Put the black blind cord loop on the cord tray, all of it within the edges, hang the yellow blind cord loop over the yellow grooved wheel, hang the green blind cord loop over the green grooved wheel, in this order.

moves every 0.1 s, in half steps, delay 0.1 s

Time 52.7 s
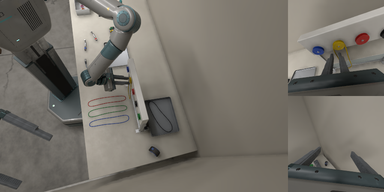C567 R439622253584539462451525417128e384537341 L499727370575559529523517404020e493630395

L486498497
L471500492
L448510479498500499500
L435526468496498499506
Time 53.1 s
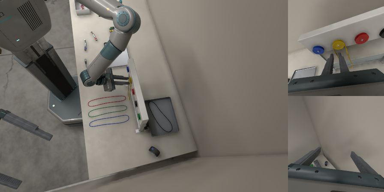C567 R439622253584539462451525417128e384537341 L498727370576559529523516404020e493631394

L440556455494498500500
L454584449489496500505e454578451
L468606446487496500500e455586460
L477616445485496501504e453592466
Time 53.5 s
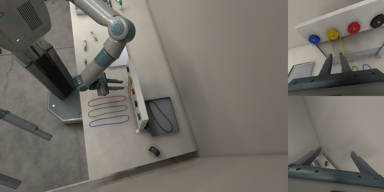C567 R438622253584539462451525417128e384537341 L489734364575560528525514404029e487639387

L480620444485496501500e457608482
L482620444484496503503e461616496
L480614448484498503500e462616505
L485602454487498502500e462610512
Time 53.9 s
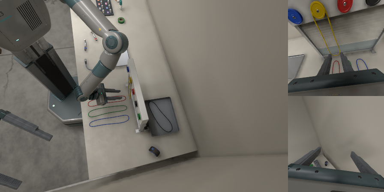C567 R439622253584539462451525417128e384537340 L485752354574562526528507404036e480655383

L487582465489498500500e464588510
L492560476491500501500
L495534485
hold
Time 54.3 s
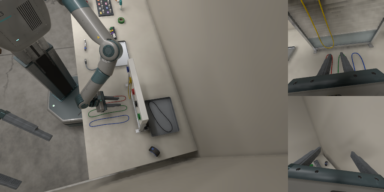C567 R438622253584539462451525417128e384536340 L483767348573564524530502405036e474670384

hold
L499500502498500499500
hold
hold
hold
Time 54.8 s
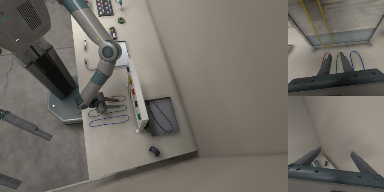C567 R438622253584539462451525417128e384536340 L483769347574564522529500404036e473672384

L503508503500500500497
L507520505
L514540507500502500497
L518556509e489552524
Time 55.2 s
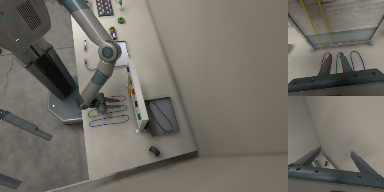C567 R438622253584539462451525417128e384536340 L484771347574564522529500404030e473673384

L520560509500502500497e486558527
L517560511
L512546507500502500497
L507534505
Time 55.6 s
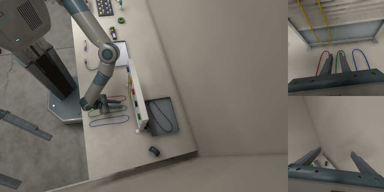C567 R439622253584539462451525417128e384537340 L487780348574564522529500404024e471680387

L499520502
hold
hold
L497502501497500501497
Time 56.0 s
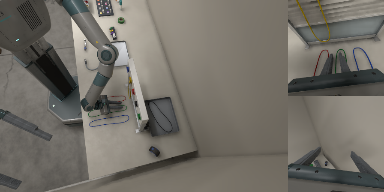C567 R438622253584539462451525417128e384537340 L487784348574564522528500404024e469683388

hold
L499502504499500502497
hold
L500502500499500502497
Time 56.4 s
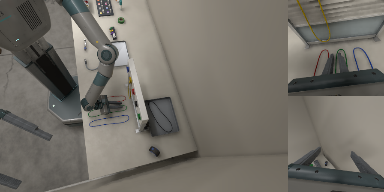C567 R438622253584539462451525417128e384537340 L487784348574564522528500404018e469684388

hold
L499502502500500500497
hold
L499502502500500500497
